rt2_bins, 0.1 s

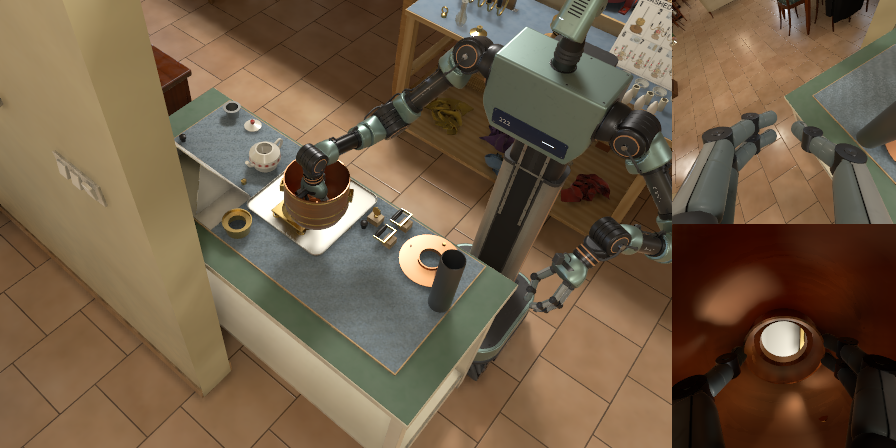R 512 -441 159, -7 1 -100, 1 -100 -2, 79, tips 0 -49 146, 12 47 147, -12 48 147. L 511 262 377, 72 -26 -65, -52 -82 -24, 15, tips 0 17 146, 12 -16 147, -12 -15 147. Base. Camera 1432 341 1664, -48 -37 -80, -64 77 4

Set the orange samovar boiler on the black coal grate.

0 122 110 133 127 131 110 124 128 128 128 128 128 128 128 128 128 128 128 128 128 128 128 224 128 128 128 128 128 128 128 128 128 128 128 128
